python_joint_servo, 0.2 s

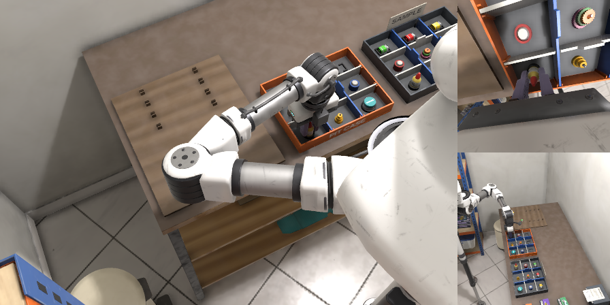R joints -46 83 102 138 -76 -87 -78, 531 -128 34, 0 -1 -100, -25 -97 0, 21. Torso joints 654. Base. Camera 122 418 1085, 41 -29 -87, -65 -76 -5
arm.servo_j([-0.806, 1.452, 1.781, 2.400, -1.333, -1.513, -1.363])
arm.gripper.move(0.021)
torso.move(0.654)
base.move(0.000, 0.000, 0.000)

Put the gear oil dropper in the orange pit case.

arm.servo_j([-0.806, 1.452, 1.784, 2.400, -1.330, -1.512, -1.363])
arm.gripper.move(0.031)
